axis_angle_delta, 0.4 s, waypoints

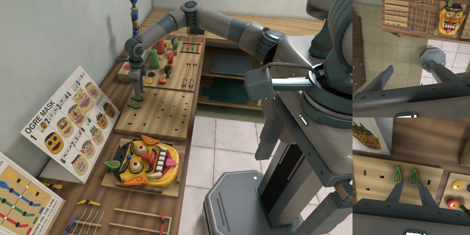R 635 -393 42, 0 1 -100, -25 -97 -1, 49. L 376 434 469, 0 0 -100, 0 -100 0, 128. Base. Camera 564 604 795, -9 -73 -68, -99 11 2

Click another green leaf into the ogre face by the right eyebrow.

right position: -0.1 -0.8 -1.2; rotation: -0.98 0.06 -0.19 0.3
left position: 0.0 0.0 0.0; rotation: -0.51 0.86 0.01 0.1
base: 0.0 0.0 0.0
